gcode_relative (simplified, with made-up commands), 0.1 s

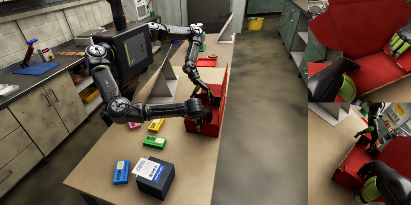R 502 -61 830, 7 5 -100, -20 98 3, 43, tips 16 20 124, 21 78 126, 4 79 126, -13 75 122, -28 70 109. L 419 130 831, 7 -50 -87, -98 -21 4, 96, tips 15 13 121, 21 -98 127, 5 -104 125, -6 -103 122, -30 -106 101. Base. Camera 782 -686 1455, -55 62 -56, 80 59 -14

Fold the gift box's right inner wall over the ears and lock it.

T1 G91 G1 X0.0 Y2.5 Z1.5 A0.3 B0.0 C0.1 S26.5
T2 G91 G1 X1.8 Y-1.3 Z3.3 A0.5 B-0.7 C-0.6 S86.4
T2 M100 (thumb) 0.2 -2.5 0.6
T2 M100 (index) 0.0 1.7 0.2
T2 M100 (middle) 0.3 1.1 0.3
